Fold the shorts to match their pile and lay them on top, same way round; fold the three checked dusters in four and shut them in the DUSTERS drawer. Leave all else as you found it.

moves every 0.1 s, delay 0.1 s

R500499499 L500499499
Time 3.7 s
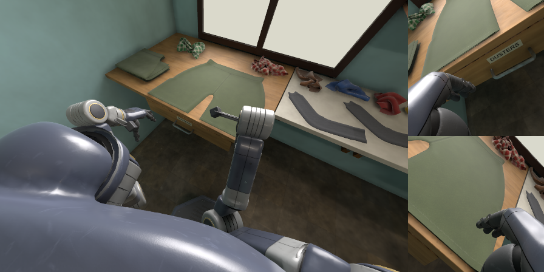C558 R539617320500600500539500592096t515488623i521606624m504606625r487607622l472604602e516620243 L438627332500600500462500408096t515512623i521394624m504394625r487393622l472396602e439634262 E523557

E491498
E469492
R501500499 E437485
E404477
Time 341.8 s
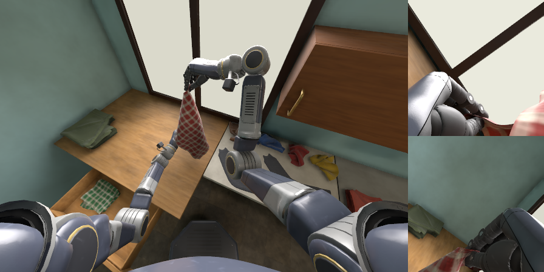C552 R489576357450585519420447529000t516543626i523552626m504552628r487547621l472549610e535608296 L482656373592494538538502408000t514453622i523448626m504453625r488453622l472451610e444637256 E500552

R498499480500485500500 L494485510505507510500
R497500477500485500500 L493484511506508512500
R497500477500485500500t505541478 L492484510506508512500
R497501479500489500500 L491484508506508512500
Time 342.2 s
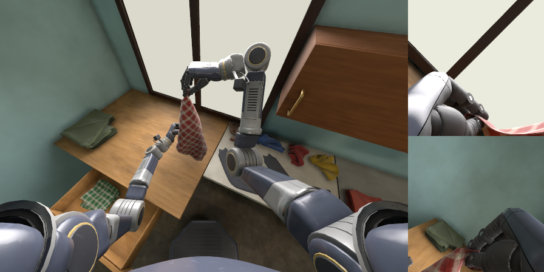C552 R488576348447585507416447510000t516543625i523552626m504552628r487547621l472549610e535606297 L480651377596506528527515405000t514453622i523448626m504453625r488453622l472451610e440634262 E500552

R497502481500494499500 L491484505507508512500
R496504481e504508496 L491484503507508512500
R496504481500499499500e506509495 L491485503506508512500
R497504482499499499500e507508496 L491484503506508512500m502511494
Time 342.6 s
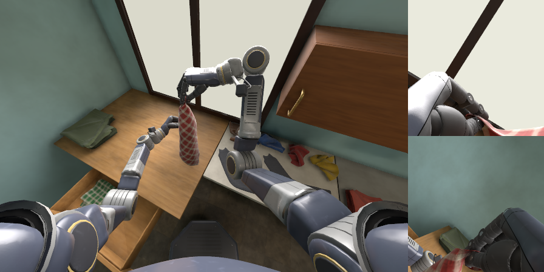C552 R486578339448586503415448503000t516543625i523552626m504552628r487547621l472549610e535608296 L475645379596522518511527404000t514453622i523448626m504452625r488453622l472451610e434630269 E500552

R497504483499499499500e508508496 L491485503506508512500
R497505483500499499500e505508495 L491485503506507512500
R497505483500498498500 L491485503506507512500t507471483
R496504482 L491485502506508512500
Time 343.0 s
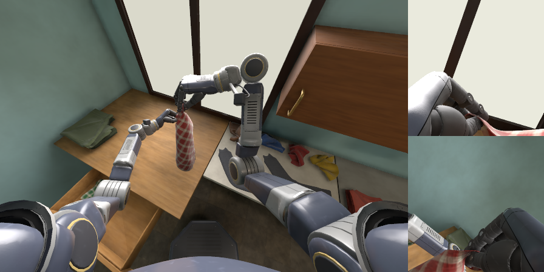C552 R484580332450587501413450502000t516543625i523552626m504552628r487547621l472549610e538612293 L471639381592539509494536407000t513452622i523448626m502452625r488453622l472451610e428625275 E500552

R496504482500499499500e504507495 L491484502506508512500
R497504482500499499500e509507496 L492484502506508512500
R498504483500499499500e507506495 L492485502506508512500
R497505483500499499500 L492484502507508512500
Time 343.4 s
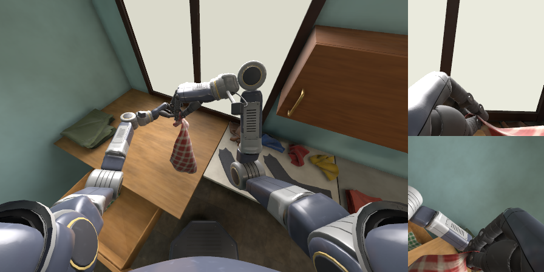C552 R483582325452588501412452500000t516543625i523552626m504552628r487547621l472549610e540615291 L466634382584555502476542412000t513451621i523448626m502452626r488453622l472451610e423618281 E500552

R496506484500499499500 L493484502506508512500
R496507487500499498500 L493484501506508512500
R496509490500499497500 L494482501506508512500
R496511491 L495482500506508512500
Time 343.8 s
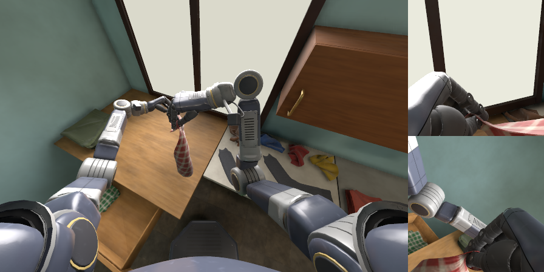C552 R481586319454589500411454499000t516543625i523552626m504552628r487547621l472549610e540618288 L462628383572569499457543421000t513450621i523448626m502451626r488453622l472451610e419610288 E500552

R496511491500500498500 L496482500506508512500
R496511491500500497500 L496483499506508512500
R496511491500500497500 L496482499507508512500
R495511492500500498500 L496482499507508512500
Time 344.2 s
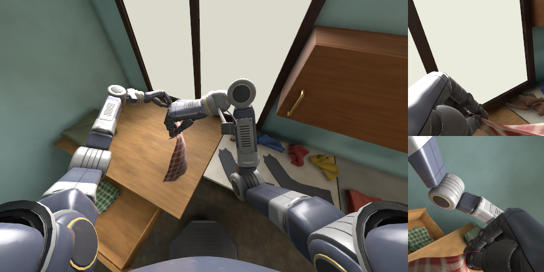C552 R478591315458591500409458499000t516543625i523552626m504552628r487547621l472549610e540621285 L459621384558582497440540431000t513449621i523448626m502451626r488453622l472451610e416602292 E500552

R495511492500500498500 L496482499506508512500
R496511491500500498500 L496483500506508512500e496477510
R496511491500500498500 L496483500506508512500
R496511492500500498500 L495483499506508512500
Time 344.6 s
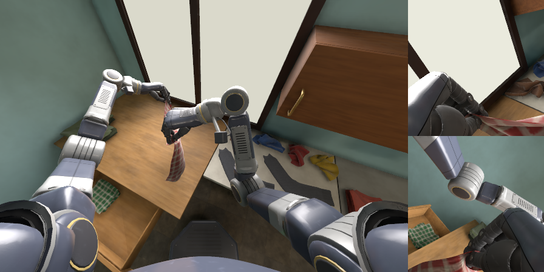C552 R476596312461592500408461499000t516543625i523552626m504552628r487547621l472549610e540623281 L456613384542591500425534443000t513449621i523448626m502451626r488453622l472451610e414593296 E500552

R496510492501500498500 L496483499506508512500
R496511491501500497500 L496483499506508513500
R496511491500500497500 L496483499506507512500
R497508493 L497486498505506509500
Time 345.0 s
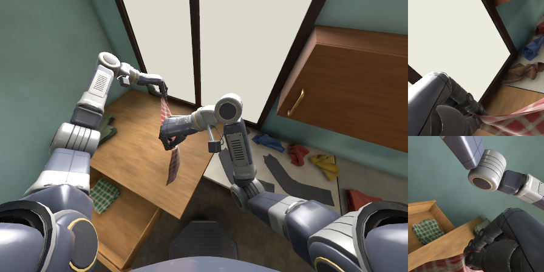C552 R474601309465594501406465499000t516543625i523552626m504552628r487547621l472549610e541626278 L453606384524597504413523456000t513449621i523448626m502450626r488453622l472451610e413584300 E500552

R498506494500500499500 L498490499504505507500
L499495499
hold
hold
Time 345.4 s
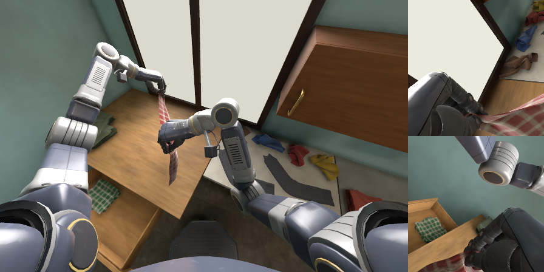C552 R473604308466594501406466499000t516543625i523552626m504552628r487547621l472549610e541627276 L451603384516598507409517462000t513449621i523448626m501450626r488453622l472451610e413579301 E500552

hold
hold
hold
hold
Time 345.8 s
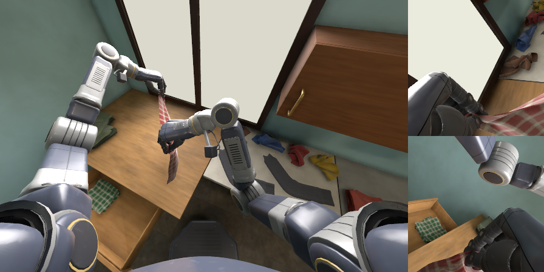C552 R473604308466594501406466499000t516543625i523552626m504552628r487547621l472549610e541627276 L451603384516598507409517462000t513449621i523448626m501450626r488453622l472451610e413579301 E500552

hold
hold
hold
hold
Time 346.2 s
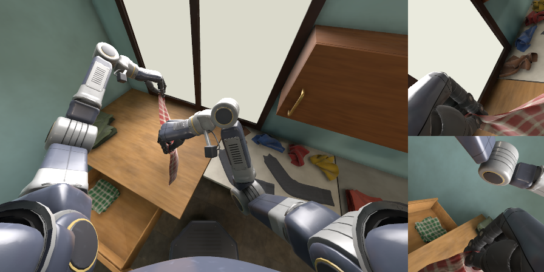C552 R473604308466594501406466499000t516543625i523552626m504552628r487547621l472549610e541627276 L451603384516598507409517462000t513449621i523448626m501450626r488453622l472451610e413579301 E500552

hold
hold
hold
hold
hold
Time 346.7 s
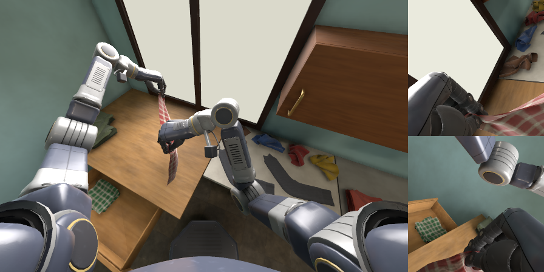C552 R473604308466594501406466499000t516543625i523552626m504552628r487547621l472549610e541627276 L451603384516598507409517462000t513449621i523448626m501450626r488453622l472451610e413579301 E500552

hold
hold
hold
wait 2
R499499497500498500500 L495499496501498500500
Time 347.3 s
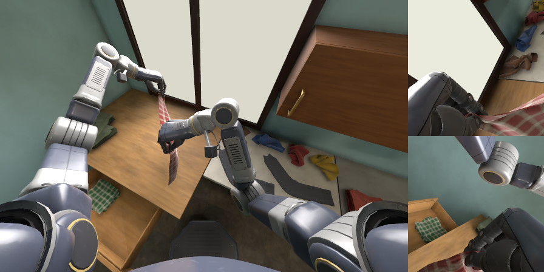C552 R473604308466594501406466499000t516543625i523552626m504552628r487547621l472549610e541627276 L451603384516598507409517462000t513449621i523448626m501450626r488453622l472451610e413579301 E500552

R497499496500496499500 L489499493501496500500
R495499495500494499500 L481499489500495500500
R493499495500492499500 L475500486500494500500
R492499495500491499500 L473500485500492500500e480509481
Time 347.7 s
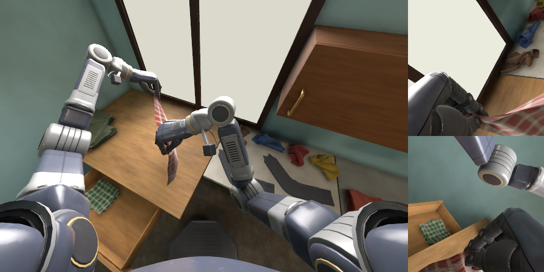C552 R471604306467594499406467493000t516543625i523552626m504552628r487547621l472549610e540626277 L445603381515599508411517457000t513449621i523448626m502451626r488453622l472451610e409582297 E500552

R492499495500492499500 L474499485500492499500e481508480
R493500494500492499500 L474499484500493499500e484508482
R493500495501492499500 L474500484500493500500e485508481
R492499495501492499500 L475500484500493500500
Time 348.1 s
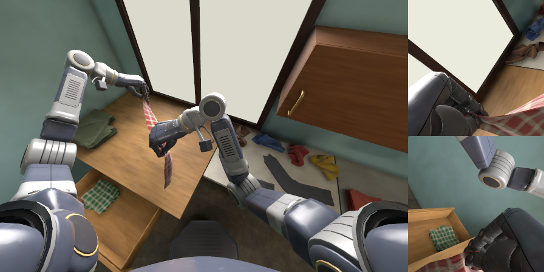C552 R467604305469595495407469480000t515543625i523552626m504552628r487547621l472549610e538624280 L433603375515598510417518447000t513449621i523448626m502451626r488453622l472451610e401586289 E500552

R492499495500492499500 L475499485500493500500
R492499495500492499500 L474499485500493500500
R492499495500492499500 L474499485500493500500
R493499495500491499500 L475499484500493501500
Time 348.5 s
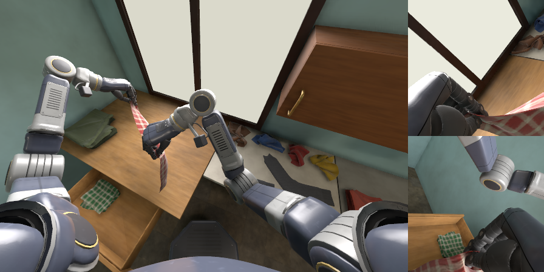C552 R463604303472596491410471469000t515543625i523552626m504552628r487547621l472549610e535621283 L421603368514598512424518438000t513449621i523448626m502451626r488453622l472451610e395590280 E500552

R493500495501491499500 L475499484500493501500
R492499495501492499500 L475499485500493500500e490501483
R492499495500492499500 L474499485500493500500
R492499495500492499500 L474499485500493500500
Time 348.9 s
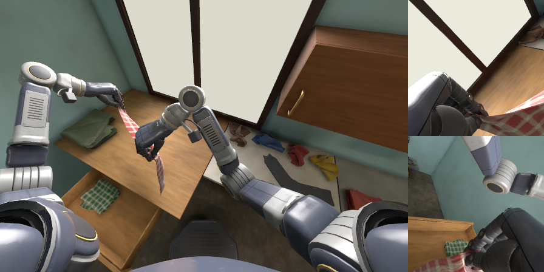C552 R459604301475596488414472457000t515543625i523552626m504552628r487547621l472549610e532617286 L409604362512598513431518430000t513449621i523448626m502451626r488453622l472451610e391592272 E500552

R493499495501492499500 L476499486500493500500
R495500495501494499500 L480499488500495500500
R497500496500496499500 L486499491500496500500
L493499495
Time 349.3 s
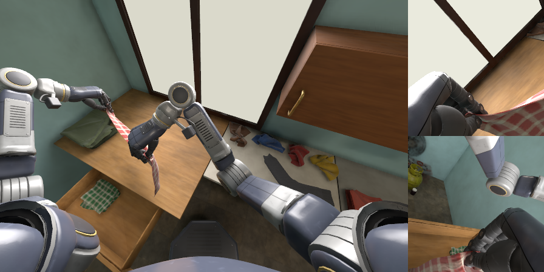C552 R456604300478597487419474448000t515543625i523552626m504552628r487547621l472549610e529614288 L399604356512598514437518424000t513449621i523448626m502451626r488453622l472451610e388593265 E500552

R502499498500499500500
hold
hold
hold
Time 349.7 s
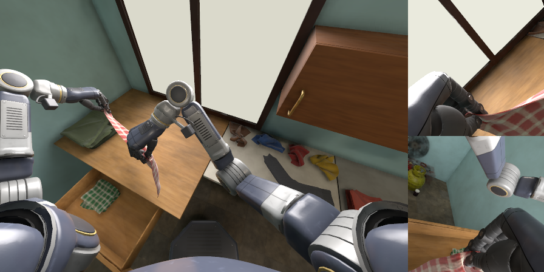C552 R455604299478597486420474446000t515543625i523552626m504552628r487547621l472549610e528613288 L398604355511598514438518423000t513449621i523448626m502451626r488453622l472451610e388594264 E500552

hold
R502501498 L501500500
R502506498e499506500 L501505500e499503501
R502513498e499513500 L501512500e499511501
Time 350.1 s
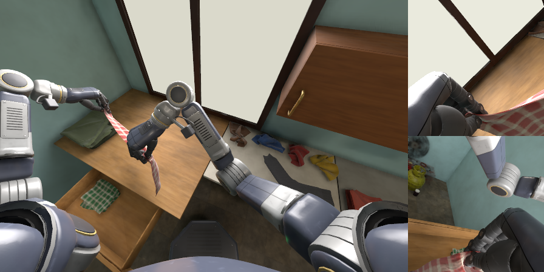C552 R455604299478597487420474446000t515543625i523552626m504552628r487547621l472549610e528613288 L398604356511598514438518423000t513449621i523448626m502451626r488453622l472451610e388593264 E500552

R502519499e499519500 L500518500e500518502
R502524499e501522499 L501523500e501522502
R502526498e501523498 L501525500e502523501
R502522498e501521499 L501521500e501520502
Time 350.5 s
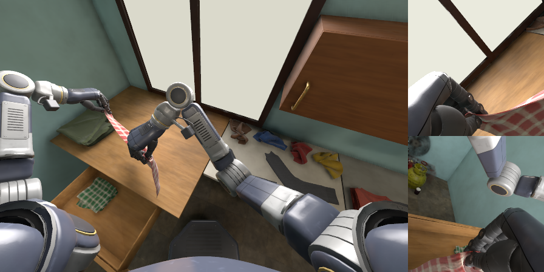C552 R455605299478597486420474446000t515543625i523552626m504552628r487547621l472549610e528613287 L398605355511598514438518423000t513449621i523448626m502451626r488453622l472451610e388593264 E500552

R502519498e500519501 L501518500e500518502
R503518499e500519501 L501517500e500518502
R503519499e500519501 L500518500e500519502
R502519499e500519501 L501519500e500519502
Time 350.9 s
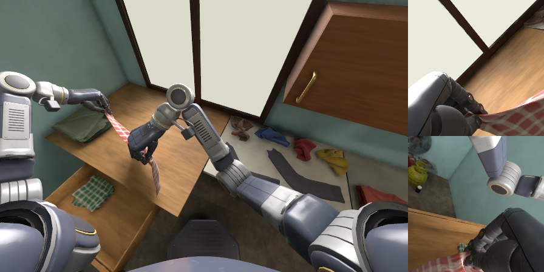C552 R455606299478597486420474446000t515543625i523552626m504552628r487547621l472549610e528613287 L398605356511598514438518423000t513449621i523448626m502451626r488453622l472451610e388593264 E500552

R502520499e500519500 L501519500e501519502
R502518498e499518500 L501517500e501518502
R502516498e499517501 L501515500e500516503
R502511499e498514503 L501510500e499513503
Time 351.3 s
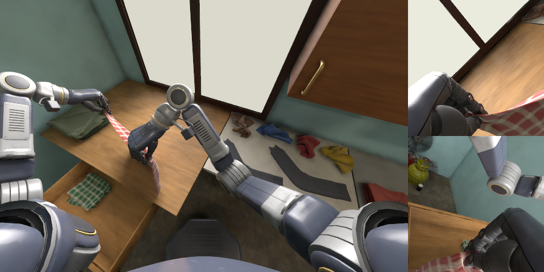C552 R455606299478597486420474446000t515543625i523552626m504552628r487547621l472549610e528613287 L398605356511598514438518423000t513449621i523448626m502451626r488453622l472451610e388593264 E500552

Re498507503 Le499506503
hold
hold
hold
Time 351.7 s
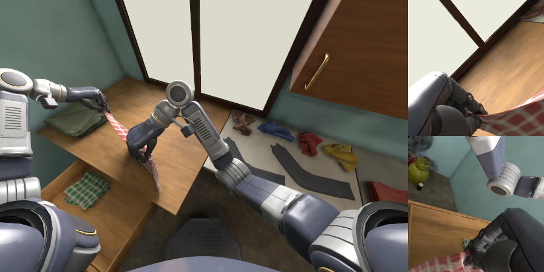C552 R455604299478597486420474446000t515543625i523552626m504552628r487547621l472549610e528613288 L398603356511598514438518423000t513449621i523448626m502451626r488453622l472451610e387593264 E500552

hold
hold
hold
hold
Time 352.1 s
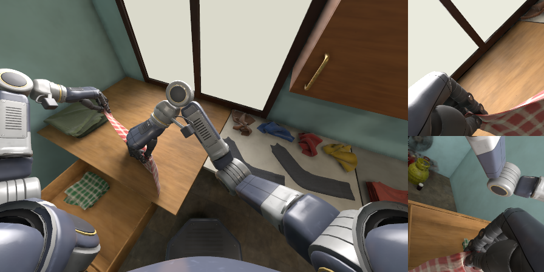C552 R455604299478597486420474446000t515543625i523552626m504552628r487547621l472549610e528613288 L398603356511598514438518423000t513449621i523448626m502451626r488453622l472451610e387593264 E500552

hold
hold
R502500498
hold
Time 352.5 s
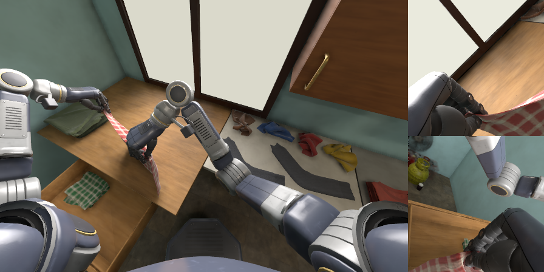C552 R455604299478597486420474446000t515543625i523552626m504552628r487547621l472549610e528613288 L398603356511598514438518423000t513449621i523448626m502451626r488453622l472451610e387593264 E500552

hold
hold
hold
hold
hold
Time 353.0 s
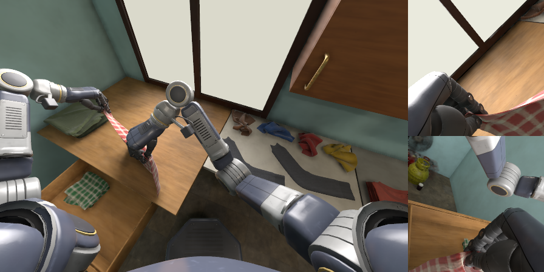C552 R455604299478597486420474446000t515543625i523552626m504552628r487547621l472549610e528613288 L398603356511598514438518423000t513449621i523448626m502451626r488453622l472451610e387593264 E500552

hold
hold
hold
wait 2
R506503502 L504502504500500501500
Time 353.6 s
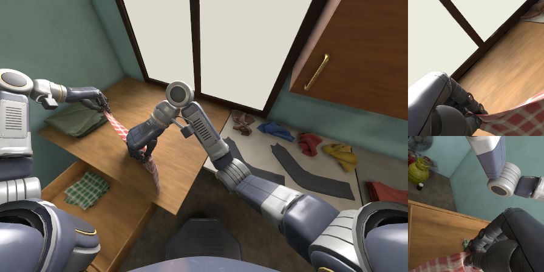C552 R455604299478597486420474446000t515543625i523552626m504552628r487547621l472549610e528613288 L398603356511598514438518423000t513449621i523448626m502451626r488453622l472451610e387593264 E500552

R511506506 L509505508
R516509511499501499500 L514509513499500502500
R519511514e514503505 L517511517498500502500
R520513515e519502507 L518512518498499502500
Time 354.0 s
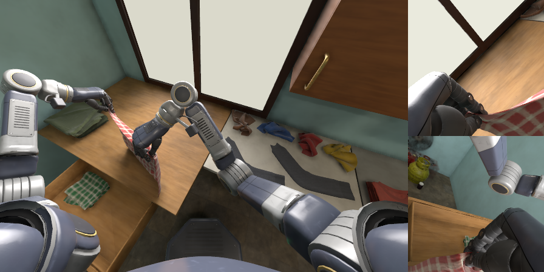C552 R458606303478597486419474447000t515543625i523552626m504552628r487547621l472549610e530614288 L401606359510599513438516423000t513449621i523448626m502451626r488453622l472451610e389594267 E500552

R520513515e517502505 L518513518499499502500
R519514514 L517514517500500502500
R518516514 L516515516499500502500
R518517514 L516516516
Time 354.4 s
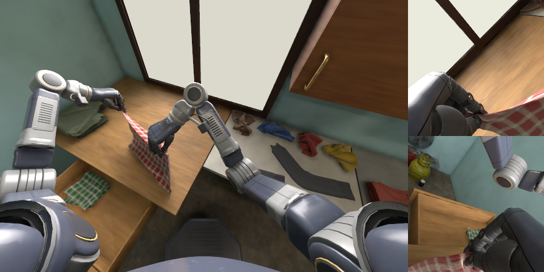C552 R466612310478597486419474447000t515543625i523552626m504552628r487547621l472549610e537616290 L408612366508599510438513423000t513449621i523448626m502451626r488453622l472451610e392594272 E500552

R519517514 L517516517500500502500
R519517514 L517516517499500502500
R519517514 L517516516
R519517514 L516516516
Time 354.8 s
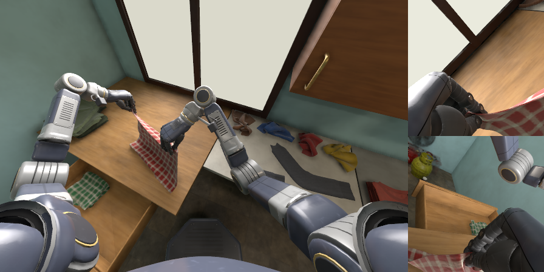C552 R473619317478597486419474447000t515543625i523552626m504552628r487547621l472549610e541617289 L415620373506599508438510423000t513449621i523448626m502451626r488453622l472451610e396595278 E500552

R519516514 L516515516500500502500
R520515515 L517513517
R521513516 L518512518500499501500
R521512516 L518511518
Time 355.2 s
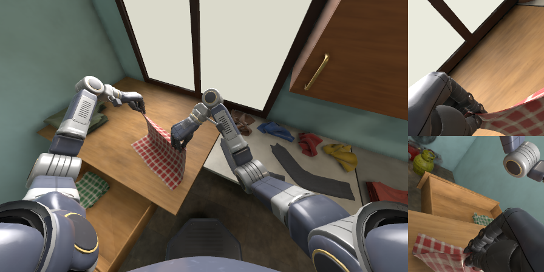C552 R480626324478597486419474447000t515543625i523552626m504552628r487547621l472549610e545618290 L422627381505600507437508423000t513449621i523448626m502451626r488453622l472451610e401595284 E500552

R521512516 L518511518
R520513515 L518511518e515494517
R520512515 L517510517
R517510512 L514508514
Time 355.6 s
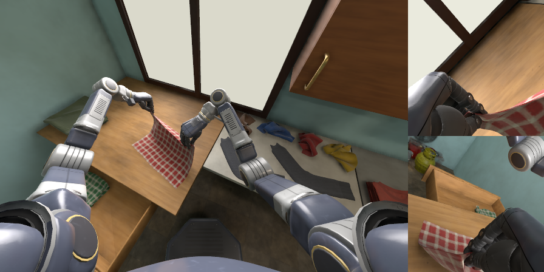C552 R487632332478597486419474447000t515543625i523552626m504552628r487547621l472549610e548616292 L430633388505600506438508422000t513449621i523448626m502451626r488453622l472451610e407594290 E500552

R513507508 L510506510
R508504503 L505502505
hold
hold
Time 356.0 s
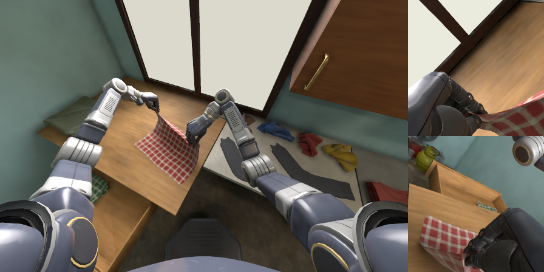C552 R492635336478597486419474447000t515543625i523552626m504552628r487547621l472549610e550615293 L434636393505600506438508422000t513449621i523448626m502451626r488453622l472451610e411593294 E500552

hold
R503501496500500498500 L498500496502500500500
R503502493501500496500 L495501491503500499500
R502502488502499495500 L492502485503500498500
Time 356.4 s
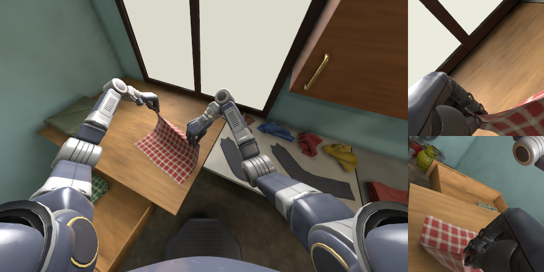C552 R492635336479597486419475447000t515543625i523552626m504552628r487547621l472549610e550615293 L434636392506600507438509422000t513449621i523448626m502451626r488453622l472451610e410594293 E500552

R501503485503499494500 L490502481504500498500
R502504484504499493500 L490503479504500497500
R502505484504499493500 L490503479504500497500
R501506484504499493500 L489504480505500497500e491515477
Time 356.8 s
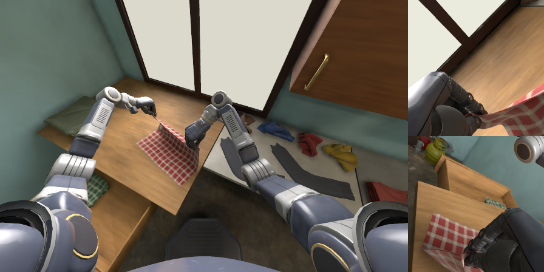C552 R492637331487599491418484444000t515543625i523552626m504552628r487547621l472549610e550618291 L431637385510599512438516423000t513449621i523448626m502451626r488453622l472451610e406602284 E500552

R498507483504499492500 L488505481505500497500
R494509481505499491500 L486507482506500496500
R492511481506500490500 L485509484507500496500
R491511480506501489500 L485510485507499496500
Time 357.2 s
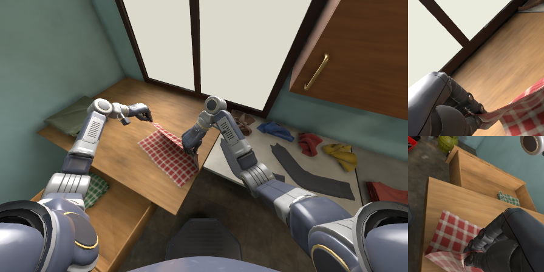C552 R490640325498600499419497442000t515544625i523552626m504552628r487547621l472549610e549621287 L426640376516597519439525425000t513449621i523448626m502451626r488453622l472451610e403610273 E500552

R490512480506501489500 L485510485506499495500
R490513481506500490500 L485511485506500495500
R491514481505500491500 L485512486507500496500
R492515482505501491500 L486513486506500497500
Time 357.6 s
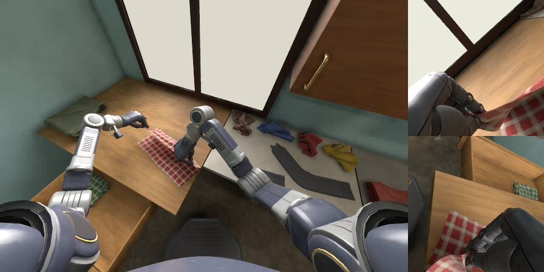C552 R485645318512599509420516443000t515544625i523552626m504552628r487547621l472549610e547623284 L421645370523593528442536427000t513449621i523448626m502451626r488453622l472451610e405618263 E500552

R492515482505501491500 L486514486506499497500
R492515482504500492500 L486514487506499496500
R493516483504500492500 L486514488506499496500
R493517483504501492500 L486514488506499496500
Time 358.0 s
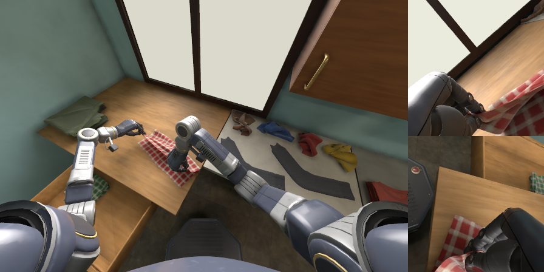C552 R480651312524596517422529444000t515544625i523552626m504552628r487547621l472549610e544625282 L416652363529589536444546431000t513449621i524448626m502451626r488453622l472451610e409623257 E500552

R493517483504501493500 L486515488507500496500
R495514486503501494500 L488512491506500497500
R498511490502500495500 L491507494504499498500
R501506493 L494502497
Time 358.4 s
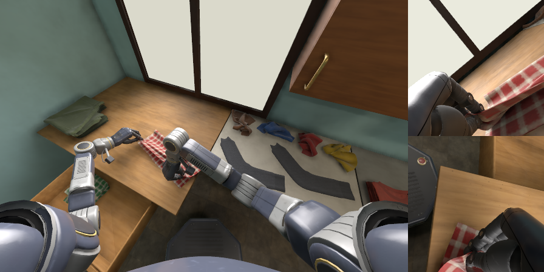C552 R477657307533592523425540447000t515544625i523552626m504552628r487547621l472549610e542625280 L412658358535583543447555435000t513449621i523448626m502451626r488453622l472451610e413626254 E500552

L496500500501499500500
R504501497
hold
R503502496
